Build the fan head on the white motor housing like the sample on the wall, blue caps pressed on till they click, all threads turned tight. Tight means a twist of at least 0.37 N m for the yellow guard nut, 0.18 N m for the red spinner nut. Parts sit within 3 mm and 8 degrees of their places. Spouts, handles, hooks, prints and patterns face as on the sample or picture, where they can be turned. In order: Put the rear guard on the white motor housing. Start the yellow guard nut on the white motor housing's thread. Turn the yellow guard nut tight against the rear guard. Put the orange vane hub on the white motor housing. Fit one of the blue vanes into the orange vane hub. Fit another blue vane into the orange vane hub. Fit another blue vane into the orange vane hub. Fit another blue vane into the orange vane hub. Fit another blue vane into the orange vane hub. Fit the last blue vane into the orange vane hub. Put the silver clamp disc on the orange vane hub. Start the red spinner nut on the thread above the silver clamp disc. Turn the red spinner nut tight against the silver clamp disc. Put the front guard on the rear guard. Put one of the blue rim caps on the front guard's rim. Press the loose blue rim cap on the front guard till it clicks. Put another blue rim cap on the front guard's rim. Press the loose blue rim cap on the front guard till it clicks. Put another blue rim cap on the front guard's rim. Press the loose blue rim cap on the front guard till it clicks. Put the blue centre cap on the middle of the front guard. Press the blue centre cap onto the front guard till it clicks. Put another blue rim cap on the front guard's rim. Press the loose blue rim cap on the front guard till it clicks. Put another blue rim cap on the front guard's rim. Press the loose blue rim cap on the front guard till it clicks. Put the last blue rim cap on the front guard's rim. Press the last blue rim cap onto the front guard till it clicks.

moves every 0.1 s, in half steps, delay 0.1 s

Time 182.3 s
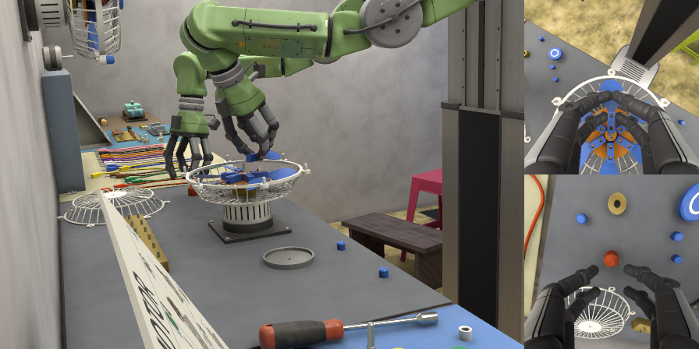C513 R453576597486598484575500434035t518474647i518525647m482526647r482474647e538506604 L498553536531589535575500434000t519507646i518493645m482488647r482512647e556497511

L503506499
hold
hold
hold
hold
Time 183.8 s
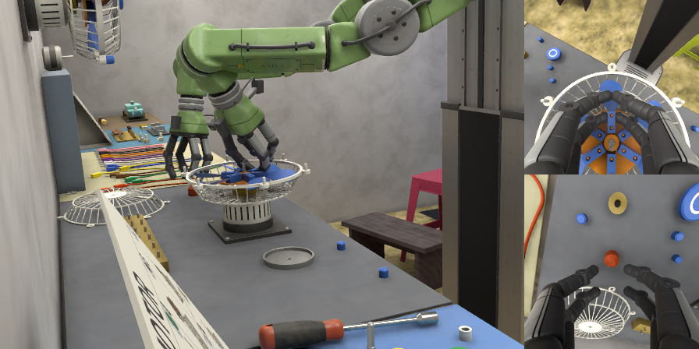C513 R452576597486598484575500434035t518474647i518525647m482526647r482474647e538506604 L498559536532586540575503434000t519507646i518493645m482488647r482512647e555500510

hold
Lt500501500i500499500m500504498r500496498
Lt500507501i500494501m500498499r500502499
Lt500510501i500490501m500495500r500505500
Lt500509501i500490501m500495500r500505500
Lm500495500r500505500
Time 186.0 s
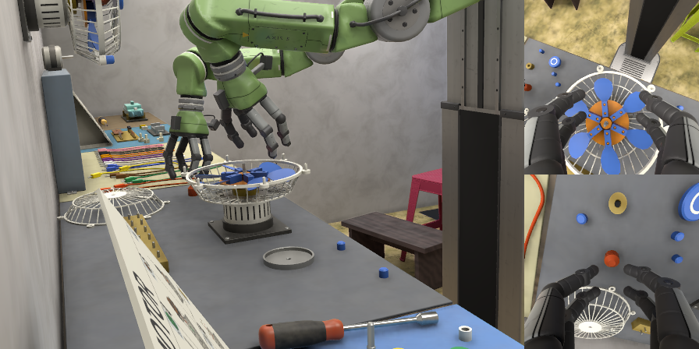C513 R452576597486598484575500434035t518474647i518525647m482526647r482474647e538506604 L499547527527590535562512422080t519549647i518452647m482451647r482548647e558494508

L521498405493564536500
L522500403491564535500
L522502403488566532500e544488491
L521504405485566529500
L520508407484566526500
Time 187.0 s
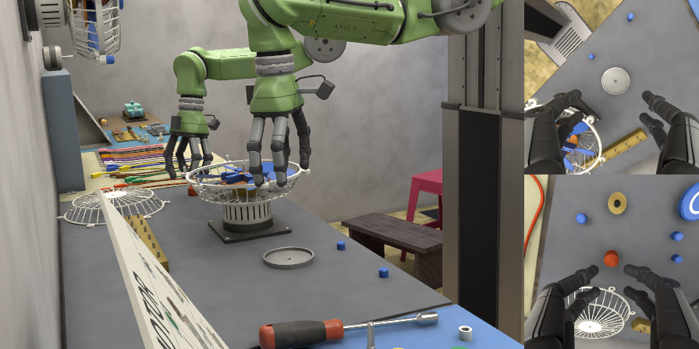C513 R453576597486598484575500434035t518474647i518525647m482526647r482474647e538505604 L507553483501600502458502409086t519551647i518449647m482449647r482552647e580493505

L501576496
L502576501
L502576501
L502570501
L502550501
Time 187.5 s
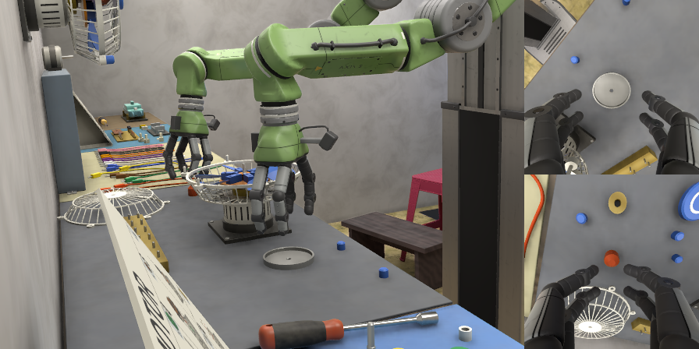C513 R452576597486598484575500434035t518474647i518525647m482526647r482474647e538505604 L507572482500600500456500410086t519551647i518449647m482449647r482552647e581500505

L504528500
L502512501
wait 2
L503498499
L503502499
L503518499
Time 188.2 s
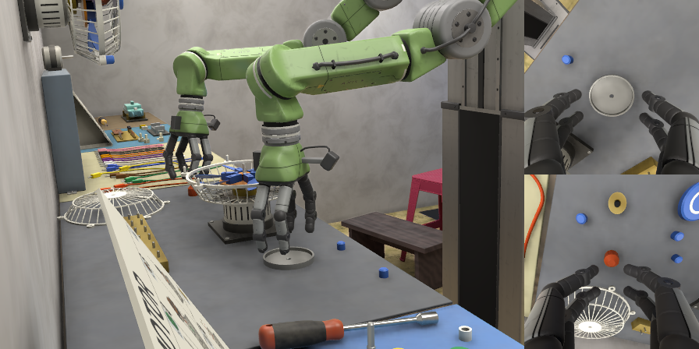C513 R453576597486598484575500434035t518474647i518525647m482526647r482474647e538505604 L507578482500600500456500410086t519551647i518449647m482449647r482552647e580503505

L502534501
L502540501
L502534501
L502520501
hold
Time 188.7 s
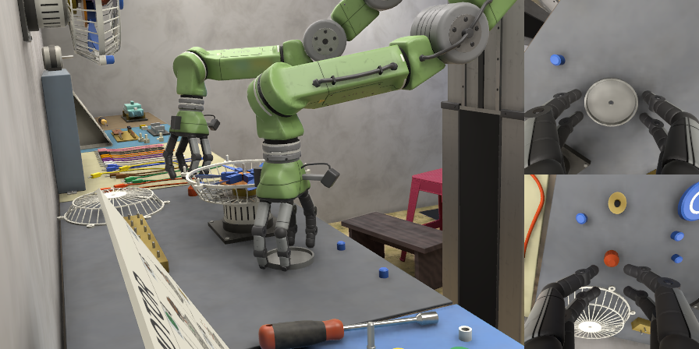C513 R452576597486598484575500434035t518474647i518525647m482526647r482474647e538505604 L507586482500600500456500410086t519551647i518449647m482449647r482552647e579505504

hold
hold
Lt500496500i500503500m500503500r500497500
Lt500494500i500508500m500508500r500492500
Li500510500m500510500r500489500
Lt500498500i500505500m500505500
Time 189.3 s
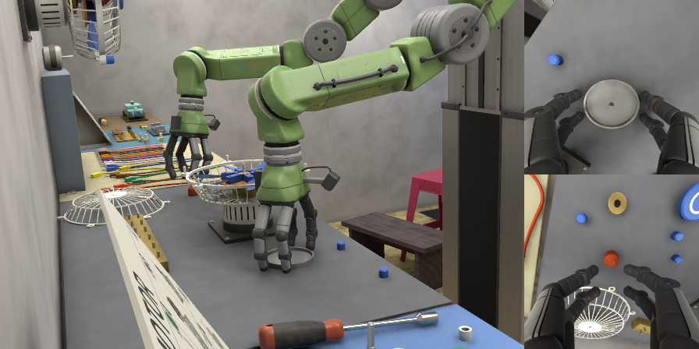C513 R453576597486598484575500434035t518474647i518525647m482526647r482474647e538505604 L507586482500600500456500410080t519547647i518451646m482451647r482550646e579505504

Li500505500m500505500r500495500
Li500505500m500505500r500495500
Lt500499499
Lt500497499m500504500
Lt500496500
Lt500499500
Lt500496500i500509500m500509500r500491500
Lt500492499i500515499m500515499r500486499
Lm500514499
Lt500491500i500514499m500514499r500486499
Li500514499
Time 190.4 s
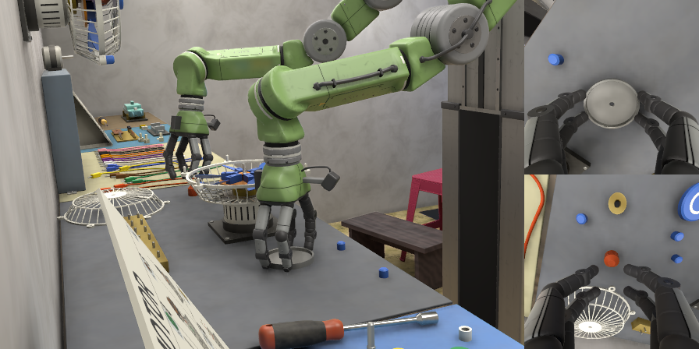C513 R453576597486598484575500434035t518474647i518525647m482526647r482474647e538505604 L507586482500600501456500410071t519544646i518456646m482457646r482543646e579505504

hold
hold
L503482499
L503458499
L501430498e506474502
L504414500
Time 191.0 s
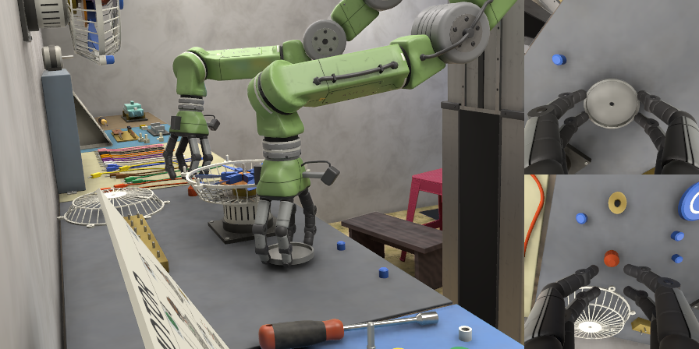C513 R452576597486598484575500434035t518474647i518525647m482526647r482474647e538505604 L507582482500600500456500410071t519543647i518457646m482458647r482543646e580504504

L504406501
L502406501
L499408502
L499414504501502498500
L494434521501504498500
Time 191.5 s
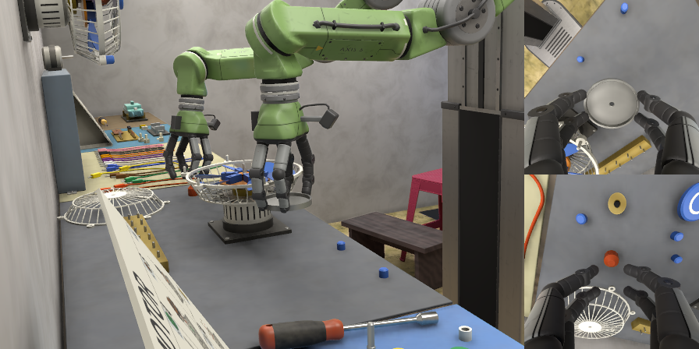C513 R453576597486598484575500434035t518474647i518525647m482526647r482474647e538505604 L507560482499600500456500410071t519543647i518457646m482458647r482543646e582496505

L484452541501508498500
L478474564501512498500
L470488580500514500500
L466500596500516500500
L461500603500516500500e466494517
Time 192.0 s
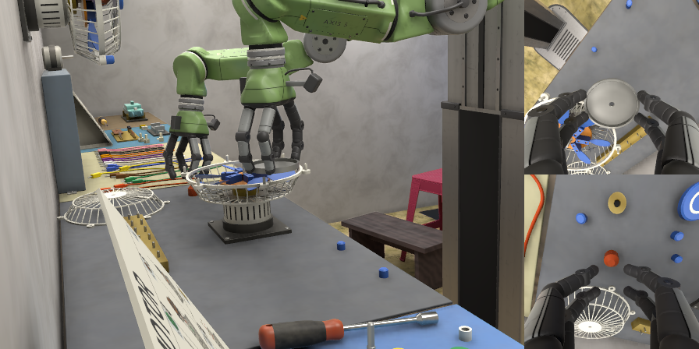C513 R453576597486598484575500434035t518474647i518525647m482526647r482474647e538505604 L503549494500600500449500414071t519543647i518457646m482458647r482543646e579493506

L460498605502518501500
L462498601502518501500
L466500590502514501500
L474504574502512501500
L483514549501508503500
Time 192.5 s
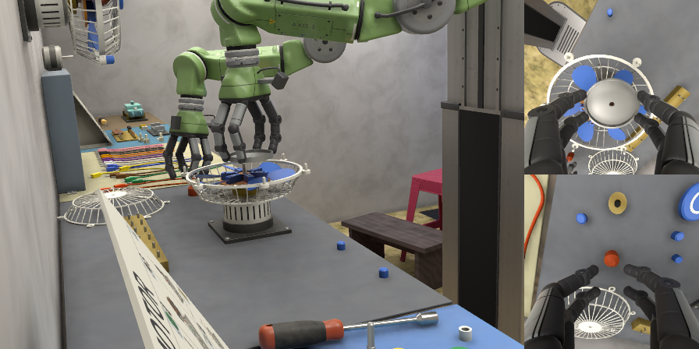C513 R452576597486598484575500434035t518474647i518525647m482526647r482474647e538505604 L493550519501600499437500422071t519543647i518457646m482458647r482543646e569492512

L493522525501504503500
L499516508502502501500
hold
hold
hold
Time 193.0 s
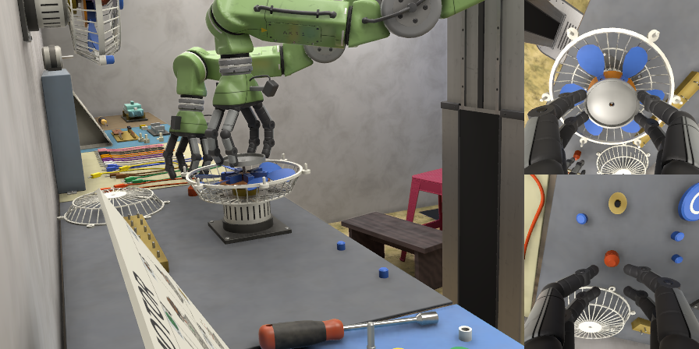C513 R452576597486598484575500434035t518474647i518525647m482526647r482474647e538505604 L490553527500600500434500425071t519543647i518457646m482458647r482543646e566493514

L503506499
L502512501501500503500
L502516501
L503516499
L503514499
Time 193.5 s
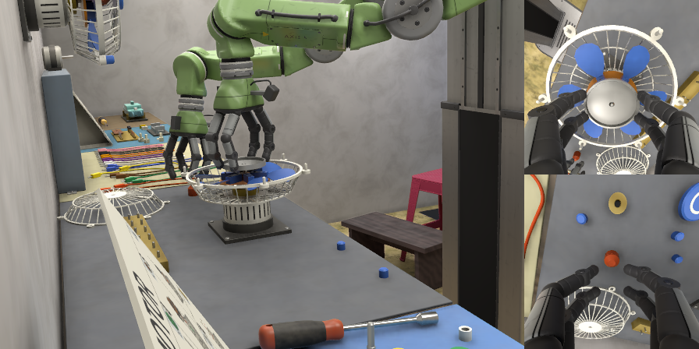C513 R452576597486598484575500434035t518474647i518525647m482526647r482474647e538505604 L490555527500600501434500425071t519543647i518457646m482458647r482543646e567494514

L503512499
L503508499
hold
hold
Lt499494499i500510499m500510499r500490499
Lt500498500i500503500m500503500r500497500
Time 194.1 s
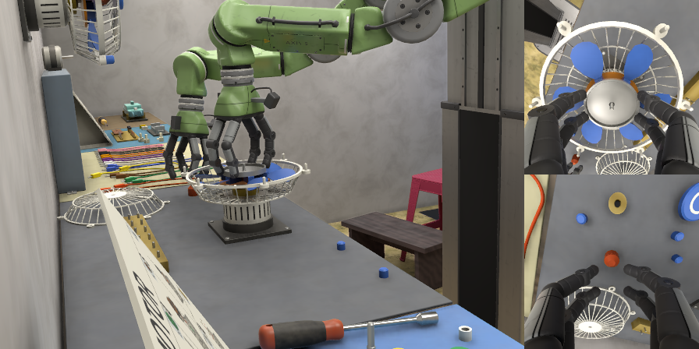C513 R452576597486598484575500434035t518474647i518525647m482526647r482474647e538505604 L490558527499600501434500425072t519544647i518456646m482458647r482543646e567495514

Lt500501500i500499500m500499500r500501500
Lt500501500i500499500m500499500r500501500
Lt500502500i500498500m500498500r500502500
Lt500502500i500498500m500498500r500502500
Lt500506500i500494500m500493500r500506500
Lt500505500i500495500m500494500
Lt500503500m500496500r500504500
Li500499500
L503496499
L503488499
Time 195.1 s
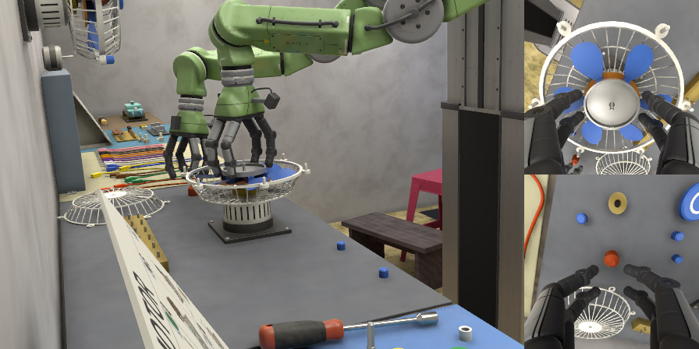C513 R452576597486598484575500434035t518474647i518525647m482526647r482474647e538505604 L490558527499600501434500425085t519551647i518450646m482450647r482550646e567495514

L503480499
L503480499
L503484499
L502490501
hold
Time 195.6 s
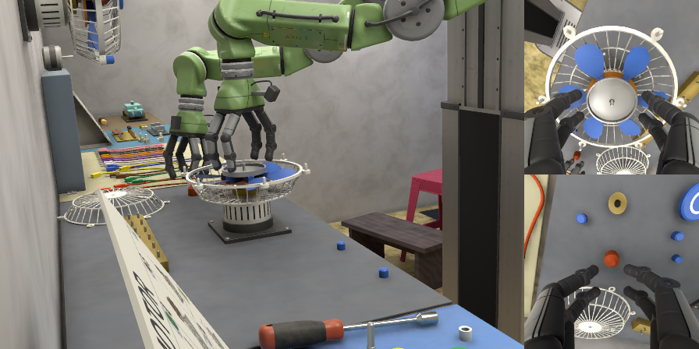C513 R452576597486598484575500434035t518474647i518525647m482526647r482474647e538505604 L490555527499600501434500425085t519550647i518450646m482450647r482550646e567494514

hold
hold
R503516499
R503534497
R503540497
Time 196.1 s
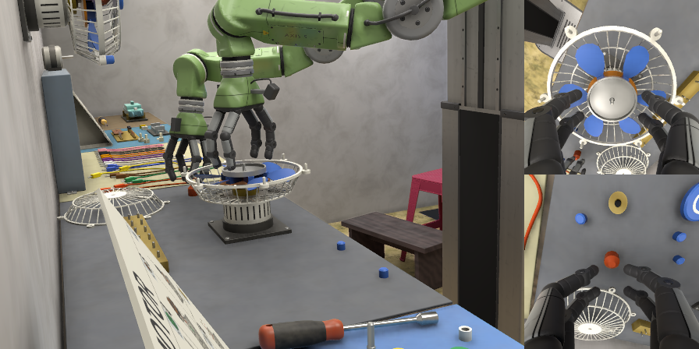C513 R453578597486598484575500434035t518474647i518525647m482526647r482474647e538505604 L490554527499600501434500425085t519550647i518450646m482450647r482550646e567494514

R503532499
R502518501
hold
hold
hold
Rt500506500i500495500m500495500r500505500
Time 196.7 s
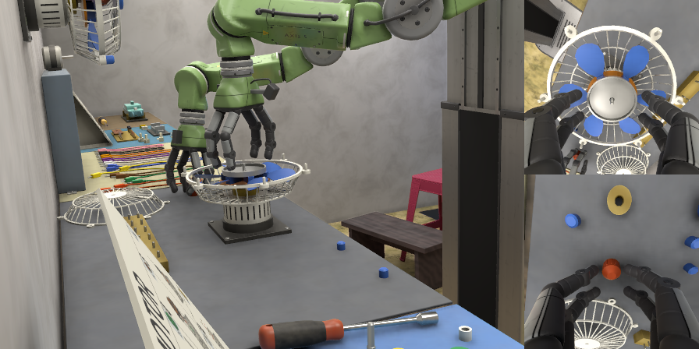C513 R453584597486598484575500434035t518474647i518525647m482526647r482474647e537507604 L490554527499600501434500425085t519550647i518450646m482450647r482550646e567494514

hold
Rt500506500i500495500m500495500r500505500
Rt500506500i500494500m500495500r500505500
Ri500495500m500495500r500505500 L503498499
Rt500502499i500498499m500498499r500502499
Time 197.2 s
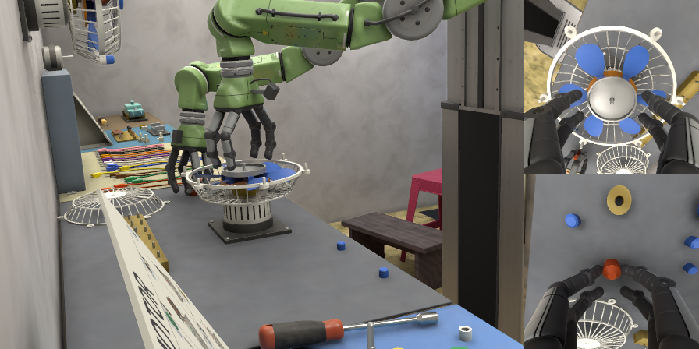C513 R453584597486598484575500434023t518481647i518520647m482520647r482481647e537507604 L490554527499600501434500425085t519550647i518450646m482450647r482550646e567494514

Rt500505498i500492497m500495498r500505498
Rt500508496i500487495m500491496r500509496
R503498499m500491497r500509497
Rt500509497i500487496m500492498r500508498
Rm500496499r500504499
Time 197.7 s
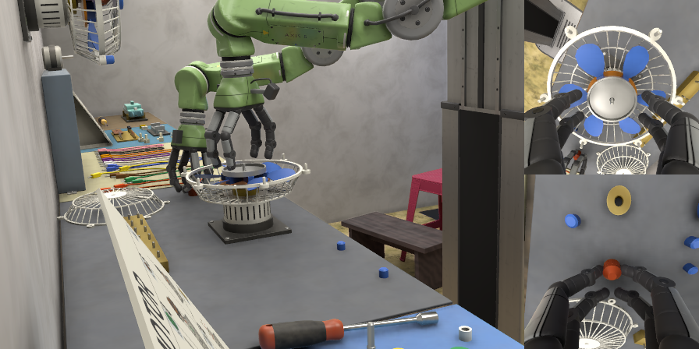C513 R453584597486598484575500434021t518483646i518519647m482510643r482490643e537507604 L490554527499600501434500425085t519550647i518450646m482450647r482550646e567494514

hold
hold
R503486499 L503488499
R503472499 L503478499
R501458498 L503476499
R502452501 L503480499
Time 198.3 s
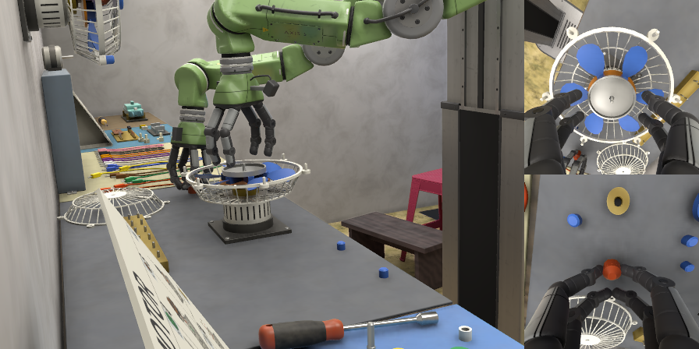C513 R453582597486598484575500434021t518483647i518519647m482508643r482492643e538506604 L490552527499600501434500425085t519550647i518450646m482450647r482550646e567493514

R502456501
R503468499
R503482499 L503498499
hold
hold
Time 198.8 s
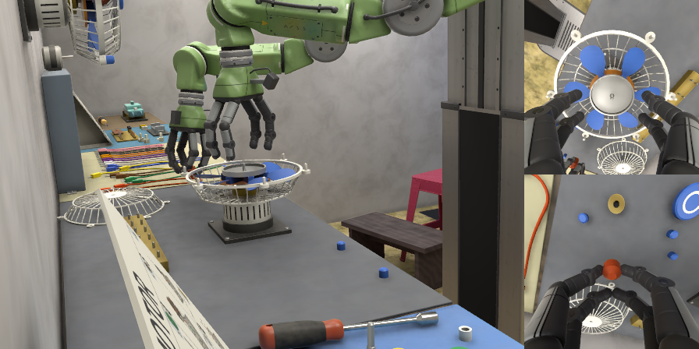C513 R453573597486598484575500434021t518483647i518519647m482508643r482492643e538505604 L490550527499600501434500425085t519550647i518450646m482450647r482550646e566492514

hold
B504503501
B514510502
B526518503
B535525504
L492506486501500498500 B536525504
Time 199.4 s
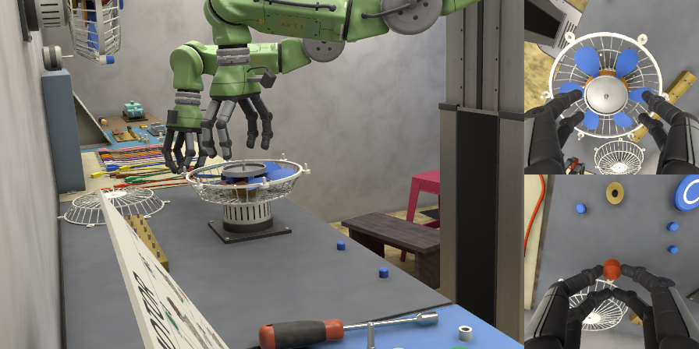C513 R450572593486598483576500435021t518483647i518519647m482508643r482492643e534505599 L488549523499600500434499425085t519550647i518450646m482450647r482550646e563492509

B529520503
B515510502
hold
R516492519
hold
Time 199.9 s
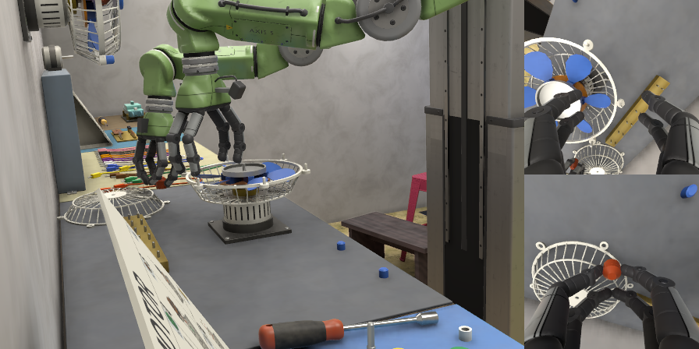C513 R439573576487598485577500436021t518483647i518519647m482508643r482492643e526505587 L477551506500600501435501424085t519550647i518450646m482450647r482550646e555492497

hold
hold
hold
hold
hold
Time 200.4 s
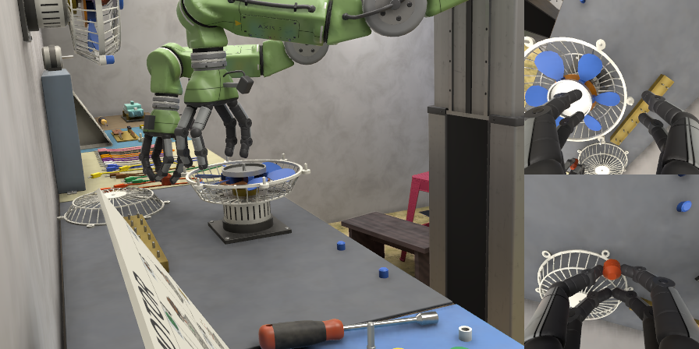C513 R440573579487598484576500435021t518483647i518519647m482508643r482492643e526505587 L479550509500600500435500424085t519550647i518450646m482450647r482550646e555492498

hold
hold
R511484494500488500500 L522492498500516500500t500494500i500506500m500505500r500494500
R517472479500472500500 L537490487503532497500t500489500i500511500m500511500r500489500
R527458465500452500500 L560494479506550496500t500488500i500513500m500512500r500487500
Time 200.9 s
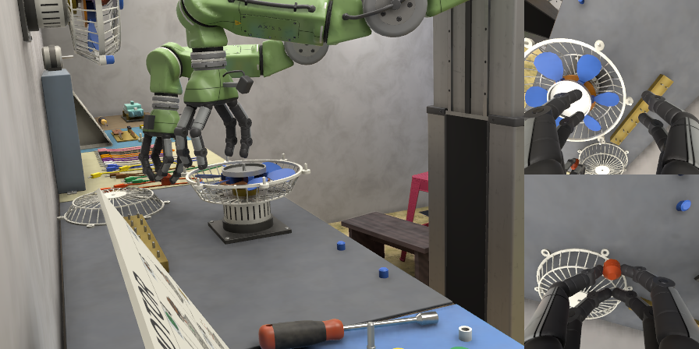C513 R441572579487598483578500437021t518483647i518519647m482508643r482492643e526504587 L480549509500600500432500426083t519550647i518450646m482451647r482550646e556492497

R538450457500438500500 L576498476506560496500i500512500m500512500r500488500
R545442456500430500500 L589498477508568497500t500495500i500512500m500512500r500488500e572502487
R549440457500428500500 L590496480508572497500t500491500i500512500m500512500r500488500e571506489
R549440457500426500500 L591496478508574497500t500488500i500512500m500512500r500488500e573512490
R549444457501426498500 L591498478509574499500t500488500i500512500m500512500r500488500e572508492
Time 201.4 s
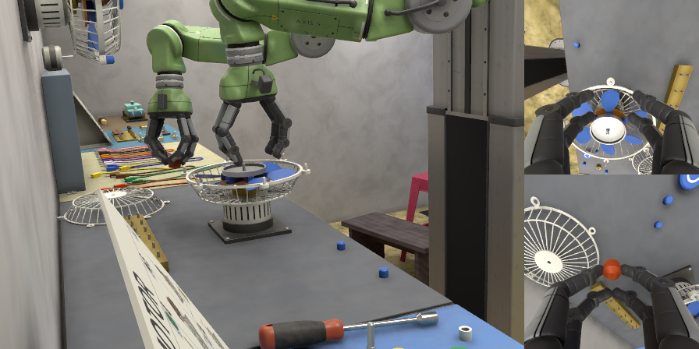C513 R450559569496598479599501485021t518483647i518519647m482508643r482492643e530500585 L498548504504600505404505471051t519536647i518468646m482468647r482532646e573492494

R548454459501426498500 L589500477510574497500t500487500i500506500m500505500r500494500e573506494
R546460460501426498500 L589500477512574498500t500494500i500505500m500505500r500495500e572504498
R548472461499426497500 L589500477511574500500t500495500i500504500m500504500r500496500e572502503
R545478462498426499500 L588504479511570500500t500497499i500506499m500507499r500494499e571502506
R547488463500426500500 L576532483511560500500t500498500i500501500m500502500r500499500e559516508
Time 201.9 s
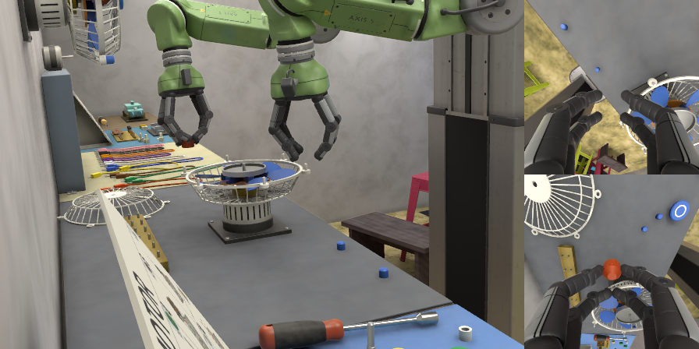C513 R462548558510598482588500548021t518483647i518519647m482508643r482492643e532493583 L521547498508599510406504535025t519520647i518480646m482479647r482520646e592494493

R546492464500426500500 L559560487508548501500i500501500r500499500
R546496466501426498500 L535578492504528500500
R541496467499426497500 L516582498503512499500
R541500467500426500500 L503582499
R539500466500426500500 L501576498i500499500r500501500
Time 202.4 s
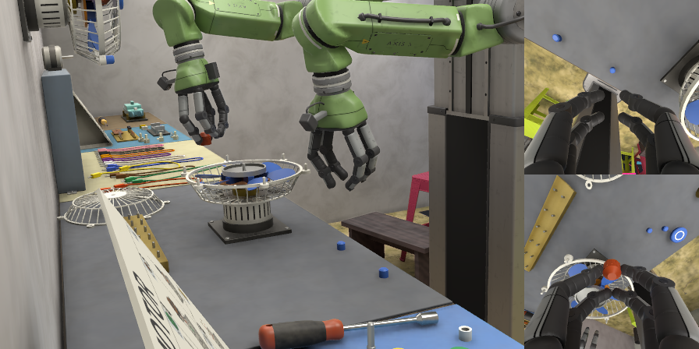C513 R474546549519598492539500592021t518483647i518519647m482508643r482492643e534488580 L534562495512598513424501566020t519518647i518482646m482482647r482518646e603499495

R539500466500426500500 L502556501499500502500
R538500468498426499500 L502536501
R538498468498426499500 L502516501
R538498470500426500500e505490493 Le504522500
R534498468500428500500
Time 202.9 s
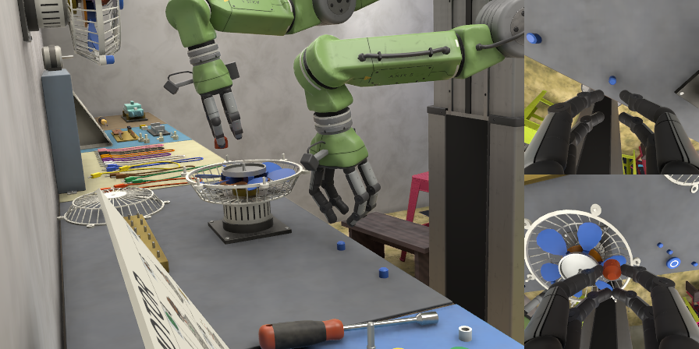C513 R484546541520598505475500597021t518483647i518519647m482508643r482492643e537484578 L534575495512598513425501566021t519518647i518481646m482481647r482519646e602503495

R532500468500428500500
R530502467498430499500 L502500501
R530502469499434497500
R522506476500452500500
R514510486500470500500
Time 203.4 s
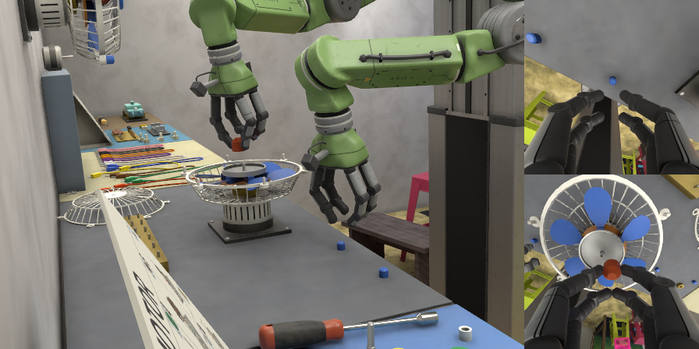C513 R491547533513598516423500563021t518483647i518519647m482508643r482492643e540484575 L534575495512598513425500566021t519518647i518481646m482481647r482519646e602506495

R507508494498486499500
hold
hold
hold
hold
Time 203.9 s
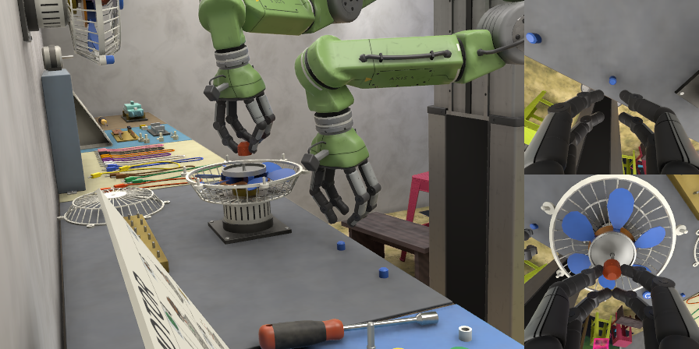C513 R493548531511598518414500552021t518483647i518519647m482508643r482492643e540484575 L534575495512598513425500566021t519518647i518481646m482481647r482519646e602506495

L502500501
R501502503 L500504500
R501504503
Re499534497
hold
L502500501
